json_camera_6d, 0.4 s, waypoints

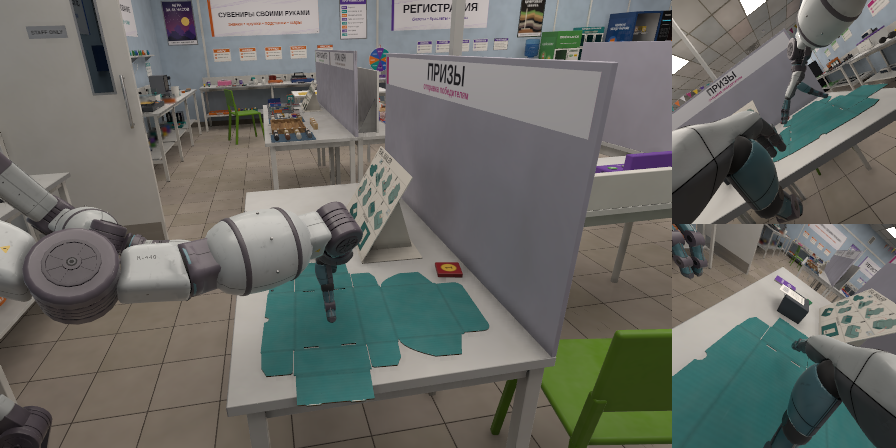R -13 178 1019, 7 93 35, -7 -35 93, 119, tips 24 -38 140, 35 167 131, 6 181 134. L -346 154 1083, 50 76 41, -85 52 7, 80, tips 22 -8 154, 30 -108 155, 6 -108 154. Base. Camera 1400, -3 -92 -39
{"right": {"position": [-0.013, 0.178, 1.019], "rotation": [-0.995, 0.088, -0.041, -0.069, -0.349, 0.935], "gripper": 0.119, "thumb": [0.024, -0.038, 0.140], "index": [0.035, 0.167, 0.131], "middle": [0.006, 0.181, 0.134]}, "left": {"position": [-0.346, 0.154, 1.083], "rotation": [0.161, 0.389, -0.907, -0.852, 0.519, 0.071], "gripper": 0.080, "thumb": [0.022, -0.008, 0.154], "index": [0.030, -0.108, 0.155], "middle": [0.006, -0.108, 0.154]}, "base": [0.000, 0.000, 0.000]}

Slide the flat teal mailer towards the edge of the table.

{"right": {"position": [-0.014, 0.180, 1.020], "rotation": [-0.994, 0.097, -0.040, -0.071, -0.343, 0.937], "gripper": 0.119, "thumb": [0.024, -0.038, 0.141], "index": [0.035, 0.170, 0.128], "middle": [0.006, 0.181, 0.134]}, "left": {"position": [-0.393, 0.228, 1.039], "rotation": [0.165, 0.386, -0.908, -0.683, 0.709, 0.178], "gripper": 0.079, "thumb": [0.022, -0.008, 0.154], "index": [0.030, -0.109, 0.154], "middle": [0.006, -0.109, 0.154]}, "base": [0.000, 0.000, 0.000]}
